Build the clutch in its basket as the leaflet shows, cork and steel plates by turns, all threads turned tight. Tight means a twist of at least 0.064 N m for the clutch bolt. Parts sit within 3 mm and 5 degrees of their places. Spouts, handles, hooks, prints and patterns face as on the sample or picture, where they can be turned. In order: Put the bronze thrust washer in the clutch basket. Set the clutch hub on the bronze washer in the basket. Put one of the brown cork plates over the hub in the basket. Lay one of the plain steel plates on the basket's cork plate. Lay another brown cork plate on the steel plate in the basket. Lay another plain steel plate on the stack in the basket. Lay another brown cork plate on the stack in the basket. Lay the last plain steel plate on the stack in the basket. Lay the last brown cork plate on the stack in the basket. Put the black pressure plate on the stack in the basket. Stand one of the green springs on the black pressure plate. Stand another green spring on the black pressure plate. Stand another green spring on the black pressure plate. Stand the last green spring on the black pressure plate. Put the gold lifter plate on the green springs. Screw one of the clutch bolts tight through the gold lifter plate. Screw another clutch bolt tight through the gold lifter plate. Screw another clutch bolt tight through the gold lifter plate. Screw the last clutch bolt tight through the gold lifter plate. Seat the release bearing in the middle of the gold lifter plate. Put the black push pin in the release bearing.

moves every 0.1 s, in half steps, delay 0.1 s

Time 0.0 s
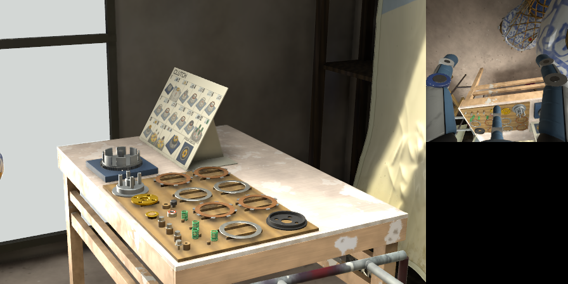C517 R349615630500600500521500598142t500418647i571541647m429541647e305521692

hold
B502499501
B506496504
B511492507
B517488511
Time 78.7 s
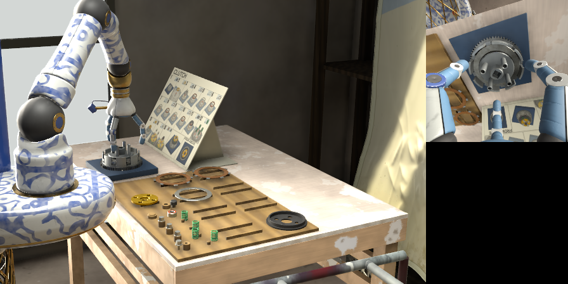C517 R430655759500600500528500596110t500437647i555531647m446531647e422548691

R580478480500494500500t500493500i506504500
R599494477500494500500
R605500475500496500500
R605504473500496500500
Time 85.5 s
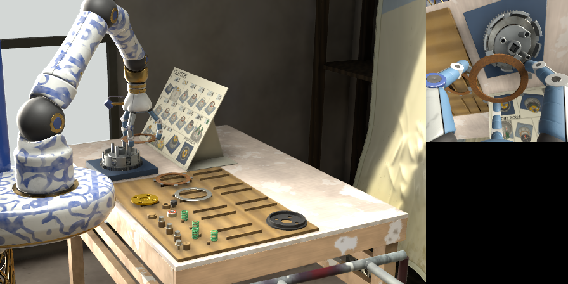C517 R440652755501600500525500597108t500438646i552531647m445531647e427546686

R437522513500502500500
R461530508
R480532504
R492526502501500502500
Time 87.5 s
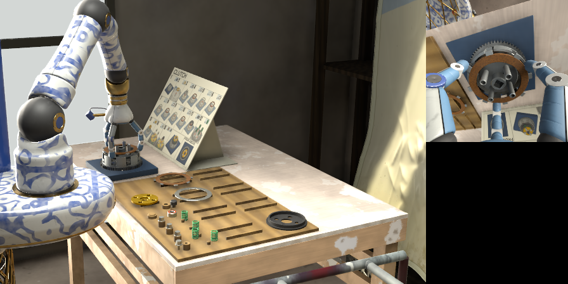C517 R428662758501600500527500596108t500437646i553530646m446531646e421550693

R499500498t500502500i496499500m503498500
Rt500501500i500500501m500500501
Rt500499500i501500500m499500500
R500500500t500498500i502501500m499501500
Rt500497500i502501500m499501500
Rt500497500i503501500m498502500
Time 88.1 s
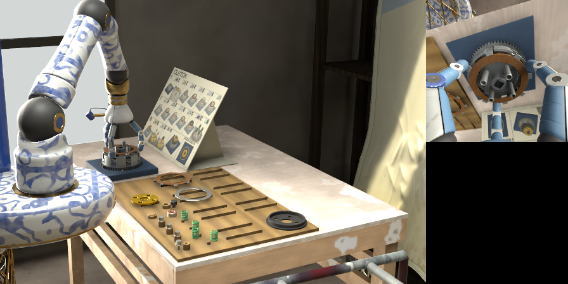C517 R428662758501600500527499596111t500436646i554531647m444532647e421550693

Rt500497500i503502500
Ri503502500
Ri501501500m499500500
Ri501501500
hold
Rt500501500
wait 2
R500488500
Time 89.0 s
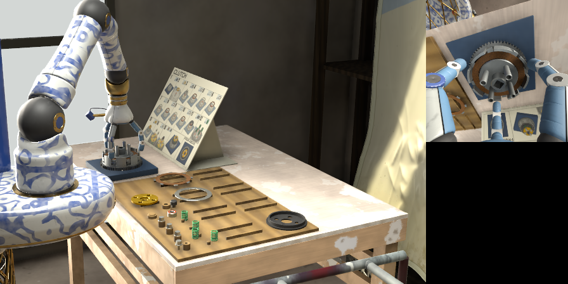C517 R427662758501600500527500596118t500433646i558533647m442533647e421550693

R501474498
R506456492
R516446483t500499500i501501500m499501500
R537458462500498500500
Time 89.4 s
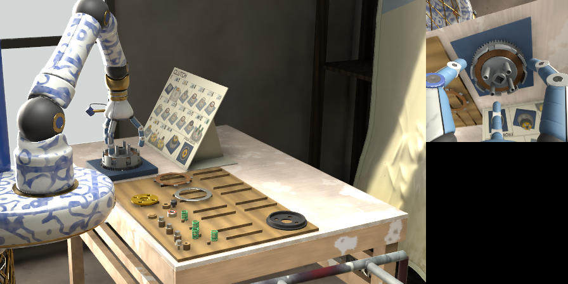C517 R428657757501600500527499596117t500433646i558533647m442533647e421547690

R558478441500496500500
R571494429
R574502426500496500500
R575508423
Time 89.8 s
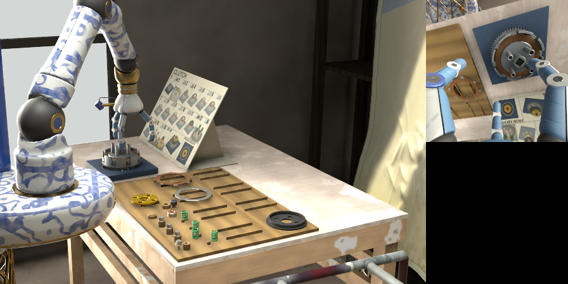C517 R439651746501600501525499597119t500432646i559534647m441534647e424541681

R575512423498496501500
R575514423
R576518425498496501500
R573520424
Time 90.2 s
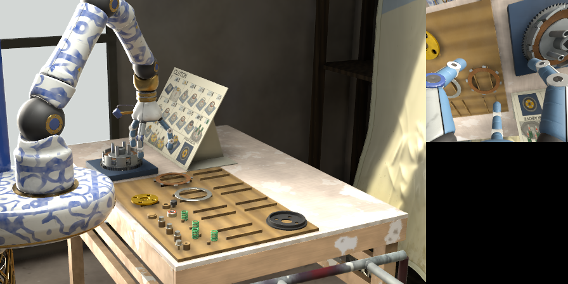C517 R455654730500600501522499597119t500432646i559534647m441534647e431537672

R573522424500498500500
R573520424500496500500
R574520426
R574520426499496498500
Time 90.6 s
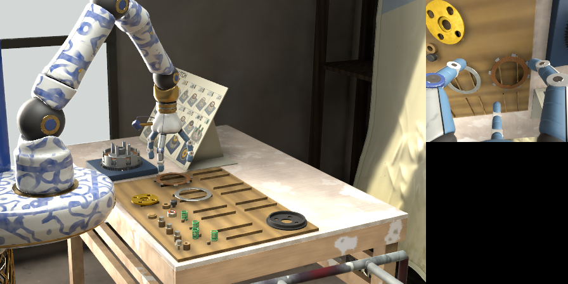C517 R470658714500600501520499598119t500432646i559534647m441534647e438538664

R571522429
R557524439500498500500
R543526456
R526526476
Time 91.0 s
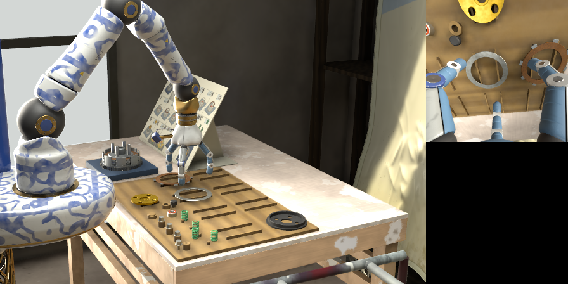C517 R485663699500600501518499598119t500432646i559534647m441534647e446540658

R511524488
R503516495
hold
hold
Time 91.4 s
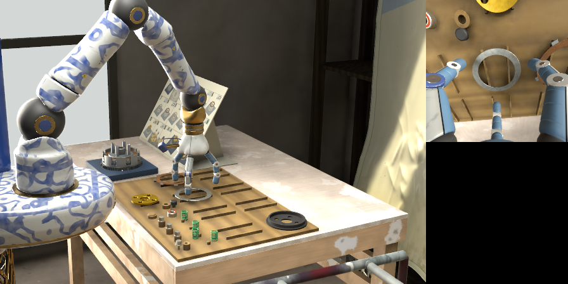C517 R488668695500600501517499598119t500432646i559534647m441534647e450543657

hold
hold
R500506500498498501500
R500516500
R500526500
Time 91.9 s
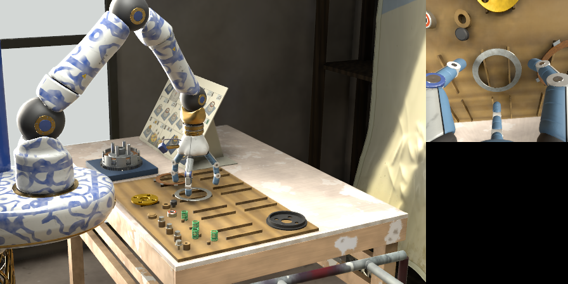C517 R488669695500600500517500599119t500432646i559534647m441534647e450543658

R498530501
R499526502
R500520500
R500510500
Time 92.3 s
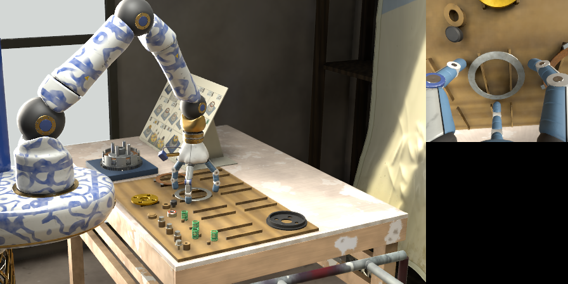C517 R488675695500600500517500599119t500432646i559534647m441534647e453546660

R500504500
hold
Rt500503500i498499500m502499500
Rt500506500i496497500m504498500
Rt500505500
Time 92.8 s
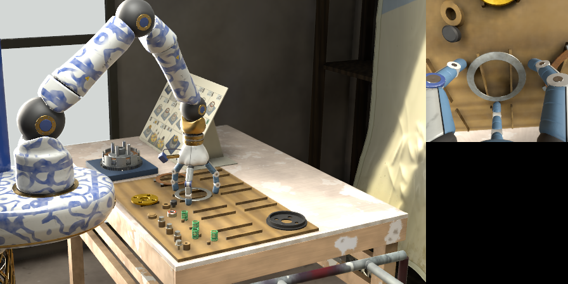C517 R488675695500600500517500599118t500434646i558534647m441533647e453547661

R499500498i496497500m505498500
Rt500501500i496497500m505497500
Rt500501500i496497500m505497500
Rt500502500i495498500m505497500
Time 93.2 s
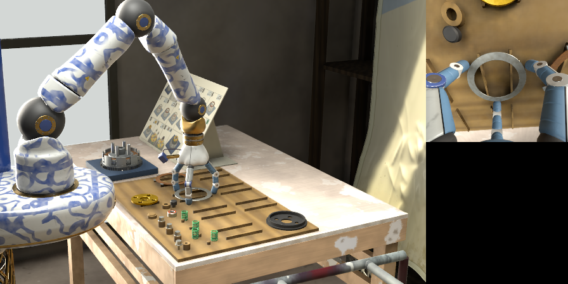C517 R488675695500600500517500599108t500438646i554531646m446531646e453547660

Rt500503500i495498500m505497500
Rt500503500i495498500m501499500
Rt500501501i496498501m504498501
Rt500502501i495497501m506497501
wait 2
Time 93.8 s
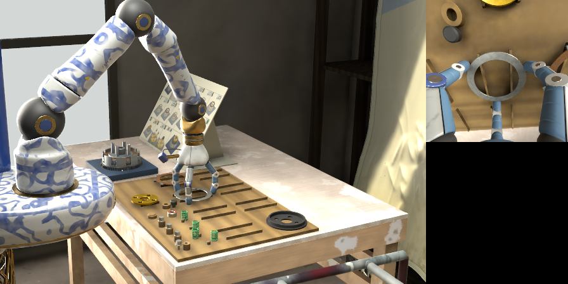C517 R488675695500600500517500599104t500439647i551530647m448530647e453547660

R500488500m505497500
R497474503
R486458515i496498500
R468450533t500503500m504498500
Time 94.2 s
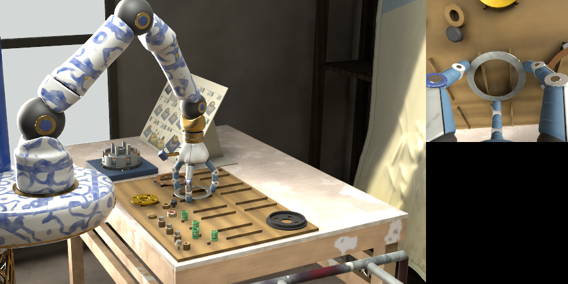C517 R488673695500600500517500599103t500439647i551529647m449529647e452546660

R450456555
R433464570500500500500
R425468579
R424468579
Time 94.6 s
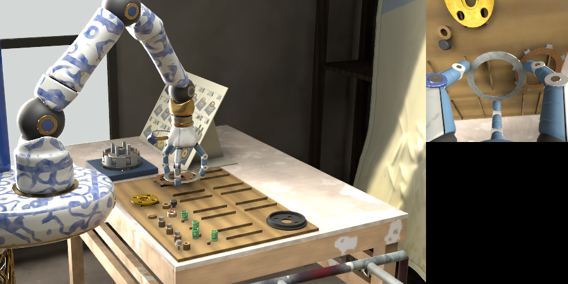C517 R478664706500600500517500599103t500439647i551529647m449529646e444540663

R424470579
R424470579
R424470579
R424470579
